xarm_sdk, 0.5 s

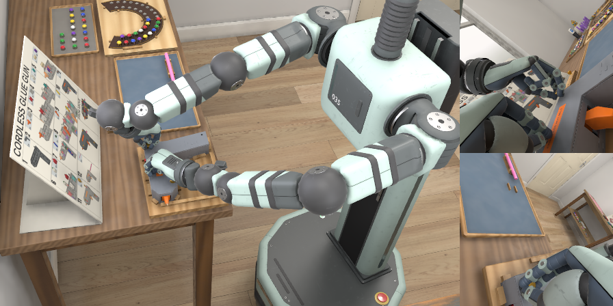R 566 -216 66, 2 0 -100, -95 -32 -2, 0, tips 14 36 102, 22 43 105, 5 49 105, -8 36 47. L 567 -131 62, 24 -45 -86, -40 76 -51, 0, tips 11 -40 102, 18 -41 105, 3 -42 105, -11 -42 102. Base. Camera 834 740 1096, -32 -60 -73, -90 43 4
right.set_servo_cartesian([565.5, -216.3, 66.2, -178.9, -0.7, -71.2])
right.set_gripper_position(0)
right.move_thumb(14.2, 36.5, 102.4)
right.move_index(22.3, 43.0, 105.2)
right.move_middle(5.4, 48.9, 105.3)
right.move_ring(-8.2, 36.4, 47.1)
left.set_servo_cartesian([566.7, -131.2, 62.3, -149.0, 0.3, -152.2])
left.set_gripper_position(0)
left.move_thumb(11.0, -40.5, 102.1)
left.move_index(18.3, -40.9, 105.1)
left.move_middle(3.3, -42.1, 104.9)
left.move_ring(-10.5, -41.8, 101.7)
base.move(0.0, 0.0, 0.0)

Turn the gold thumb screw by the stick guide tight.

right.set_servo_cartesian([566.4, -215.7, 65.6, -178.8, -0.9, -71.4])
right.move_thumb(16.1, 56.1, 92.0)
right.move_index(16.6, 31.0, 99.8)
right.move_middle(4.8, 35.0, 98.5)
right.move_ring(-8.2, 36.5, 47.1)
left.set_servo_cartesian([567.0, -129.6, 50.6, -150.2, 0.2, -152.1])
left.set_gripper_position(4)
left.move_thumb(13.6, -41.4, 101.5)
left.move_index(18.0, -36.2, 103.2)
left.move_middle(3.0, -38.7, 104.3)
base.move(-0.2, 0.0, 0.0)
